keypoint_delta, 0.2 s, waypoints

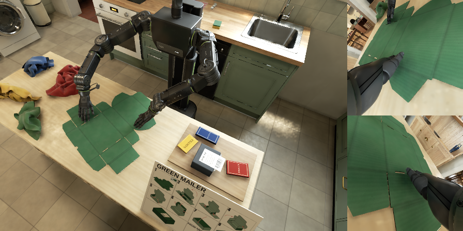R -479 953 714, 0 100 9, 2 9 -100, 27, tips 46 87 63, 22 121 80, 3 132 81, -15 122 81, -34 103 72. L -101 943 635, 19 98 4, 95 -20 22, 26, tips 47 -88 62, 22 -121 81, 2 -131 81, -15 -123 81, -34 -104 70. Base. Camera 1769, 4 81 59, 100 -5 0

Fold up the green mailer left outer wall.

R500508498500499499500500508t500500500i500499501m500498503r500499501l500500500 L497508498501500501510500503t500500500i500500500m502504506r500500500l500500500 B500500500
